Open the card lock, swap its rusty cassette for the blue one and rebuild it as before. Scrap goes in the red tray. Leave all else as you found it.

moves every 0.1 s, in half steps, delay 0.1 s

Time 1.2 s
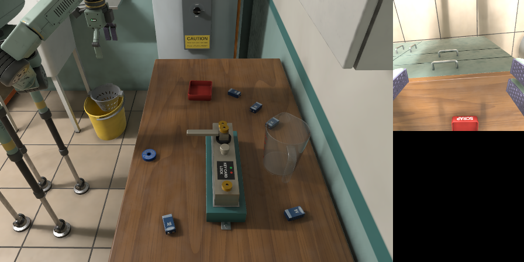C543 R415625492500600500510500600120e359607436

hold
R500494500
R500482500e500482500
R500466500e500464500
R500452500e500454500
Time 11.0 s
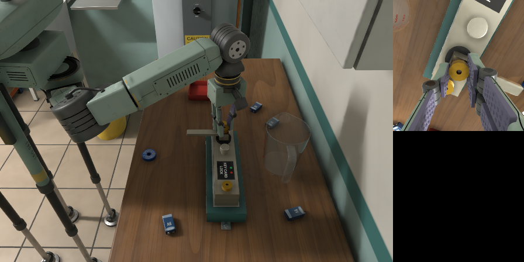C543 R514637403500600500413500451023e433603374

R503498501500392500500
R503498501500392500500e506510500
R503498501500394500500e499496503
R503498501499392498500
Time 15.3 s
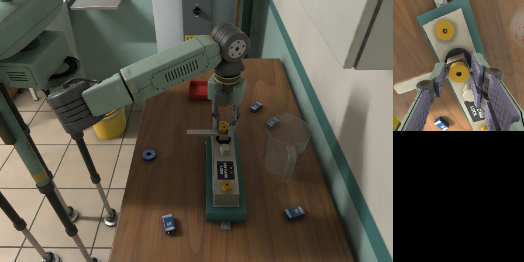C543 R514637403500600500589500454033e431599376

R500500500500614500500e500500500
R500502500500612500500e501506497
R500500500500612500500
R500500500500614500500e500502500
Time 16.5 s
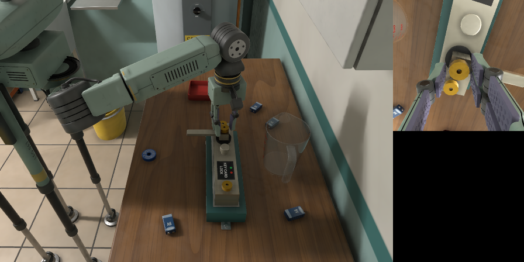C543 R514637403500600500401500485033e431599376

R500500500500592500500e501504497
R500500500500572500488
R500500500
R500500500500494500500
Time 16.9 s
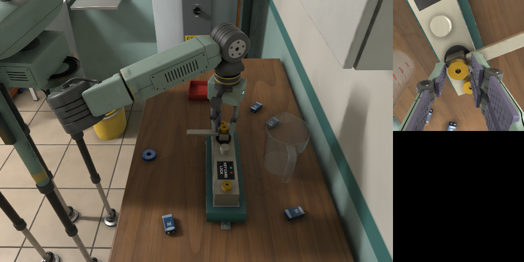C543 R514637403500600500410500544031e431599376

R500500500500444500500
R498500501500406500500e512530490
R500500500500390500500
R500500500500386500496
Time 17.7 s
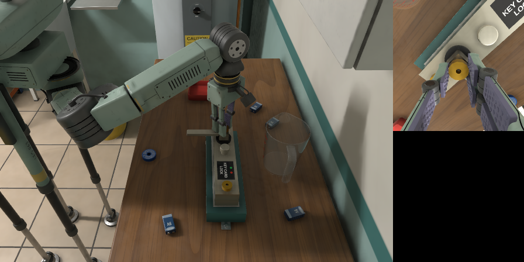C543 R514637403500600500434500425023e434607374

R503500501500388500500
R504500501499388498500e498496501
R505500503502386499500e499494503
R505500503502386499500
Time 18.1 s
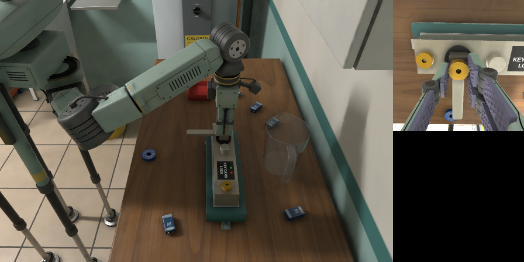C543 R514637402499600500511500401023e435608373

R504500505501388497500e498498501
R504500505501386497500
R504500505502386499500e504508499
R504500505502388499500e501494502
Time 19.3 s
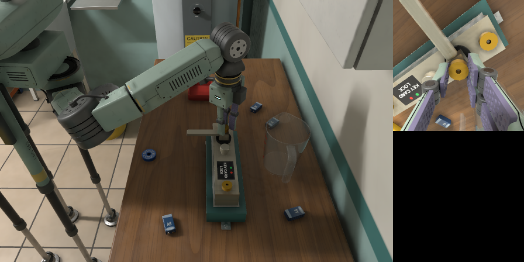C543 R514637402500600499551501586023e435607374

R497500505503398501500
R497500505503416501500
R497500505500450500500
hold
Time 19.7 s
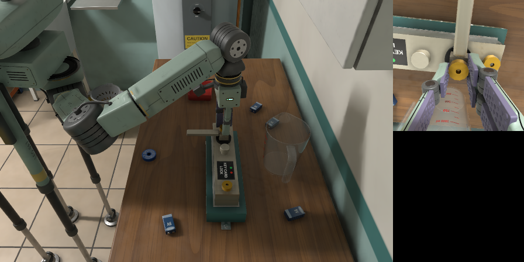C543 R514637402500600500486500599023e437611373

hold
hold
R500500500500500500500
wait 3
R499500503501514502510e492484502
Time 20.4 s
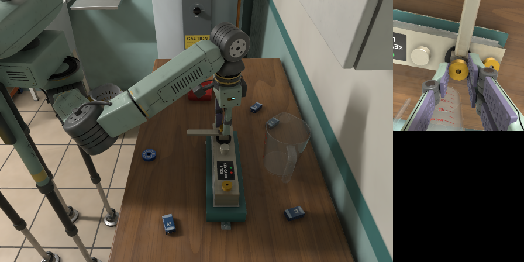C543 R514637402501600499483501598023e437612373

R497500503501534502500e485468505
R497500503500568500500
R501498502502596499500
R500500500502608499500
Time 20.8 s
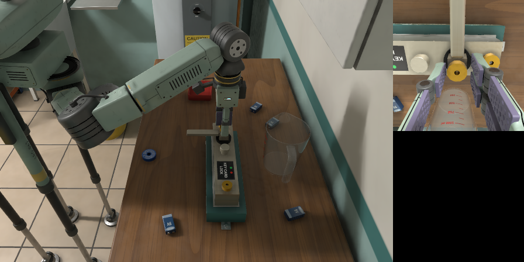C543 R514637403500600499509501600033e435607374

R499500498500610500500
R500500500500612500500
R500498500500614500500
R500500500500612500500
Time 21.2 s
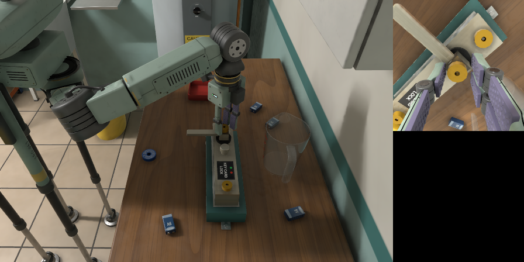C543 R514637403500600500579500561033e432602375

R500500500500614500500
R500500500502612499500e495488504
R500500500500612500500e503510495
R500500500500616500500
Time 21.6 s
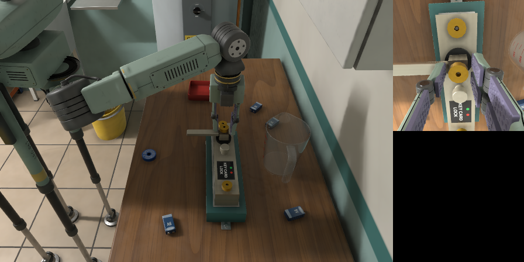C543 R514637403500600500599500484033e431598377

R500500500500612500500e500500500
R500500500500614500500e500502500
R500500500500612500500e501506497
R500500500500612500500e499502498
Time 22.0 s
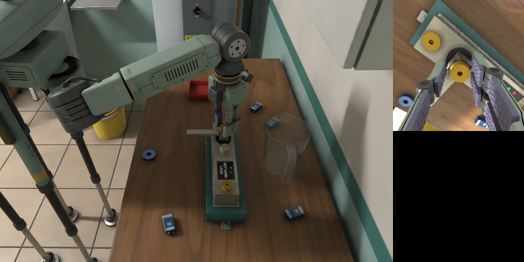C543 R514637403500600500554500416033e431598376

R500500500500612500500e496496501
R500500500500612500500e498500501
R500500500500614500500e500500500
R500500500500614500500e501504497
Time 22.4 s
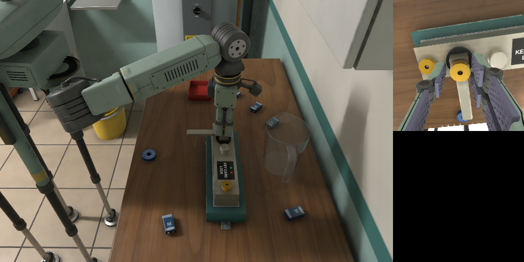C543 R514637403500600500474500403033e431598376

R500500500500614500500
R500500500500616500500e500502500
R500500500500612500500
R500500500500612500500e503508497
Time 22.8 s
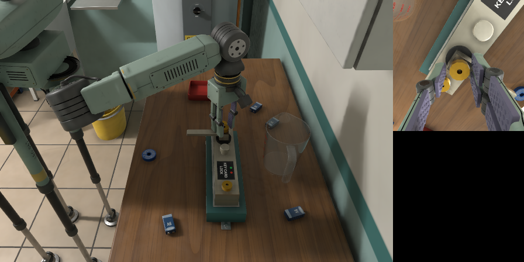C543 R514636403500600500410500456033e431598376

R500500500500610500500
R500500500500592500500
R499500498500568500487e498496501
hold
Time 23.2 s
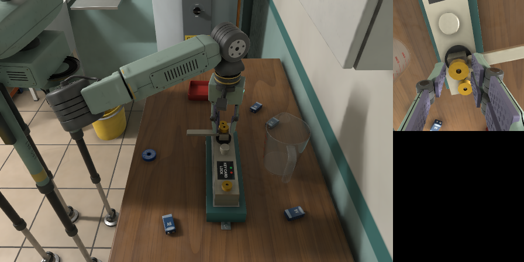C543 R514637403500600500405500530033e430597377

R500502500500494500500
R501500502500444500500
R501498502500406500500
R501498502500388500500
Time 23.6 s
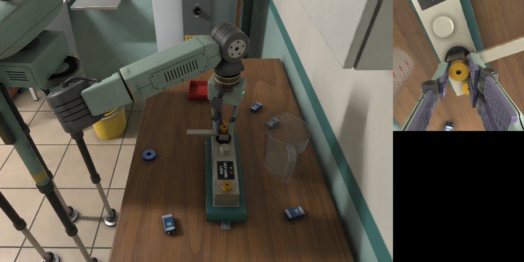C543 R514637402500600500404500529024e431599376

R499498503500384500496e516534491
R499498503500384500500
R501498502500384500500
R501498502500384500500
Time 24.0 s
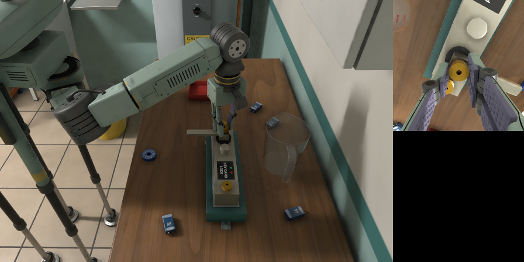C543 R514637402500600500413500450024e433605374

R501498502500384500500e504504501
R501498502500386500500
R501498502500386500500e503500501
R501498502500388500500e499492503
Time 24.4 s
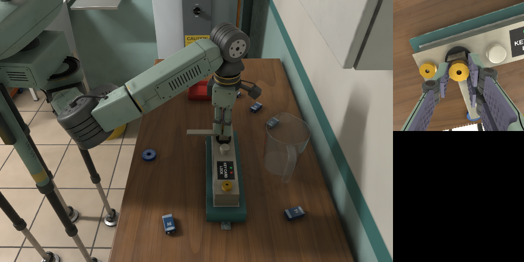C543 R514637402500600500480500402023e435608373

R501498504500386500500
R501498504500386500500e504508499
R501498504502384499500e498494501
R501498504502386499500
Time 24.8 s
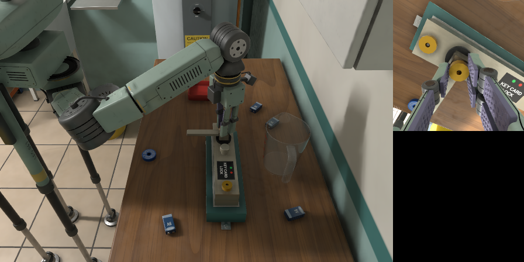C543 R514637402499600499559500419023e435608374

R501498504502386499500e501498502
R501498504500386500500e499496503
R501498504500384500500
R501498504502384499500e498496501
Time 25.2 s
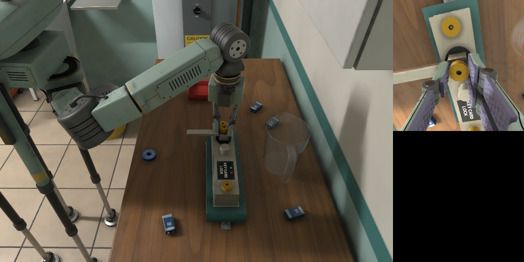C543 R514637402500600500599500488023e435607374

R501498504502384499500
R501498504500386500500e504506499
R502498506500386500500e501496502
R502498506502386499500e499494503
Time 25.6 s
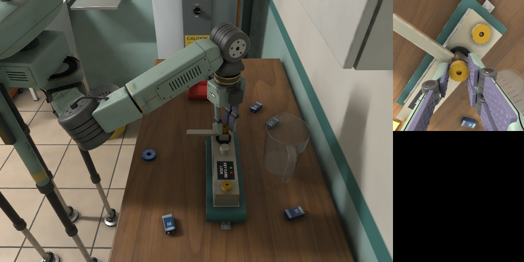C543 R514637402500600499575500566023e435608373

R502498506502390499500
R502498506500400500500
R502498506500414500500
R500498506500448500500
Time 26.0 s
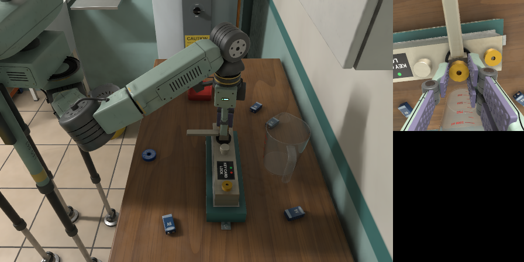C543 R514637402500600499506501600023e436609373

hold
hold
hold
R500500500
hold
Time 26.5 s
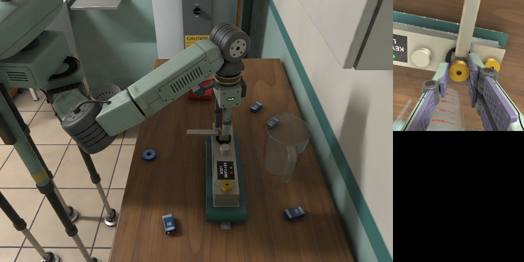C543 R514637402500600499483501599023e436611373

hold
hold
R499498504502514499510
R500498506502532499500
R500498506500566500500
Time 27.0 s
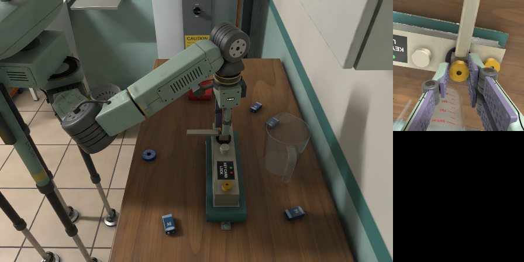C543 R514637402500600500487500599024e436611373

R500498500500596500500
R499500498500612500500
R500500500502614499500
R500500500500614500500
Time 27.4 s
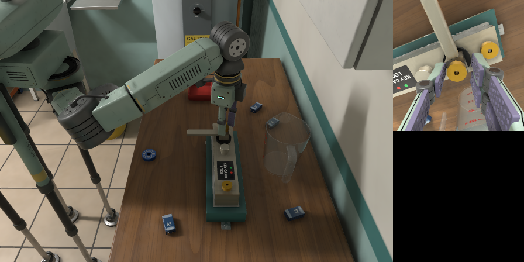C543 R514636403500600500547500588033e435607374

R500500500500612500500
R500500500500612500500
R500500500502612499500e486468509
R500500500502614499500
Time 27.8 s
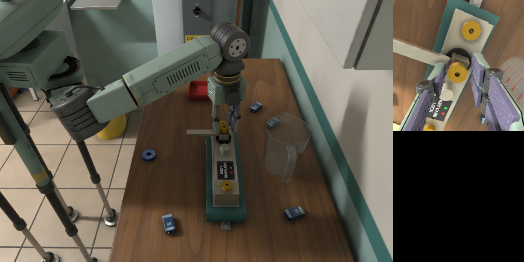C543 R514636403500600499597500525033e432602375

R499500498500614500500e495490504
R500500500500614500500
R500500500500614500500e501506497
R500498500500614500500
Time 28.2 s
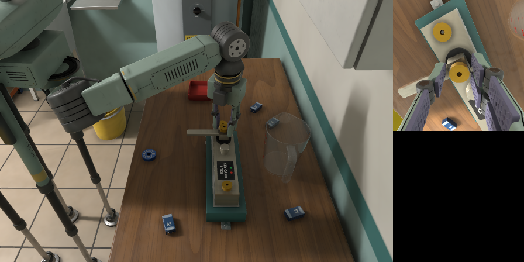C543 R514637403500600500583500445033e431598377

R500500500500612500500e502502499
R500500500500614500500e500502500
R500500500500610500500e501506497
R500500500500612500500e499502498
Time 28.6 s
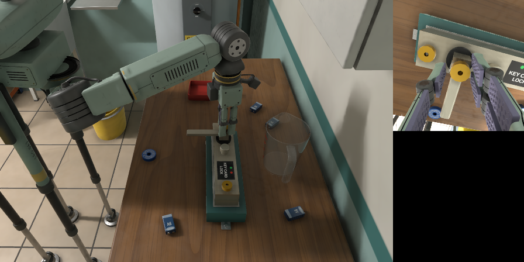C543 R514636403500600500514500401033e431598376

R500500500500612500500e498496501
R500500500500612500500e498500501
R500500500500614500500e498500501
R500500500500614500500e499504498
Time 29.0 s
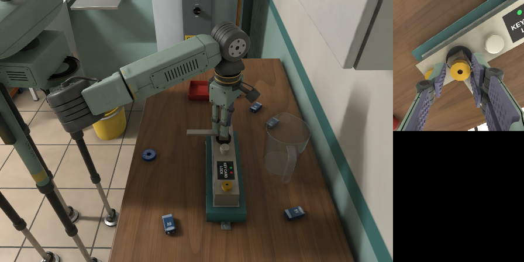C543 R514636403500600500437500422033e431598376

R500500500500612500500e500500500
R500500500500616500500e501506497
R500500500500612500500
R500500500500592500500e497490503
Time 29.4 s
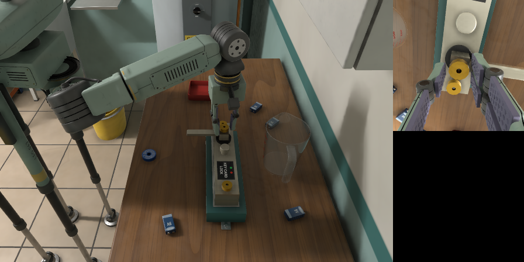C543 R514636403500600500400500496033e431599376

R500500500500570500487e503506497
hold
R500502500500492500500
R500500500500444500500
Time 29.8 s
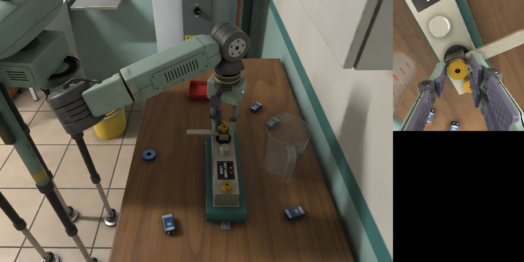C543 R514636403500600500410500544028e431599376

R498498501500406500500
R499498503500390500500e514532491
R499498503500386500496
R501498502500386500500
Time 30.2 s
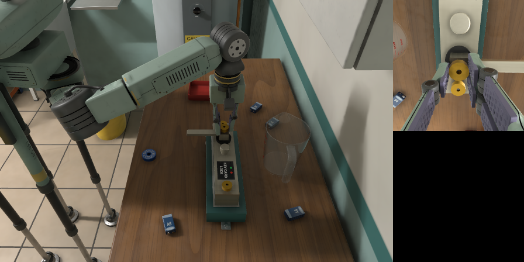C543 R514636403500600500401500489023e433603374

R501498502500384500500
R501498502500386500500e504504501
R501498502500386500500
R501498502500386500500
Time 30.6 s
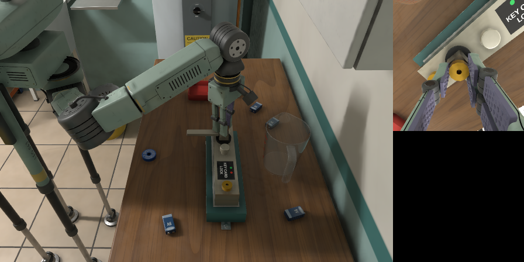C543 R514636403500600500442500419023e435608374

R503498501500386500500e501494502
R503498501500386500500
R503498503501386497500e500500500
R503498503502386499500e496494501
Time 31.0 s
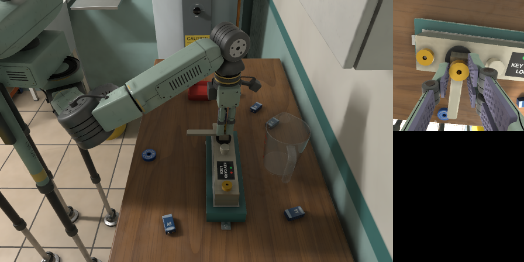C543 R514636402499600500521500402023e435608374

R503498503500388500500
R503498503500388500500e501498502
R503498503502384499500e496496501
R502498506502384499500
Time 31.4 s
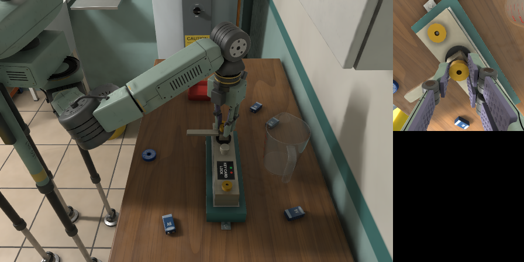C543 R514636402499600499586500449023e435608374

R502498506502388499500e500502500
R502498506502386499500e498496501
R502498506502386499500
R502498506502386499500e498496501
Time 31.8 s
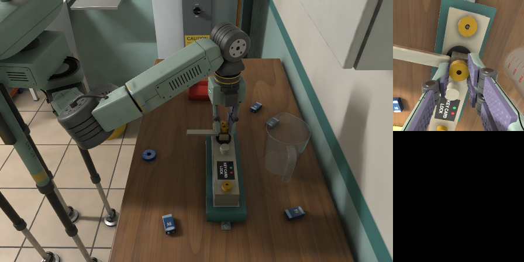C543 R514636402500600499595500530023e435607374

R502498506502384499500
R500498506502384499500
R500498506500388500500e508512500
R500498506500398500500e497490503
